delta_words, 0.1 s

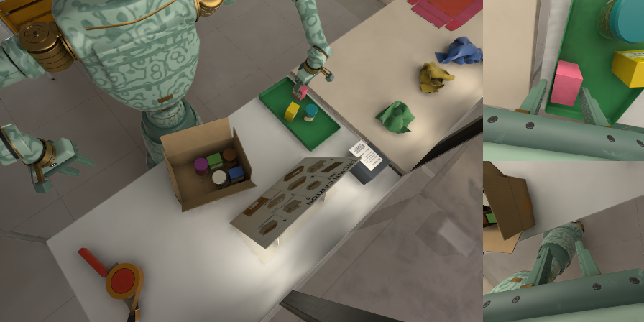R -426 723 277, 23 97 13, -84 26 -47, 40. L 313 935 766, -6 100 6, -75 0 -66, 54. Base. Camera 1765, 4 92 39, 100 -5 0

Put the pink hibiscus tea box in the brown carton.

R right 0 L down 5 tipaway 0 close 2 B500500500
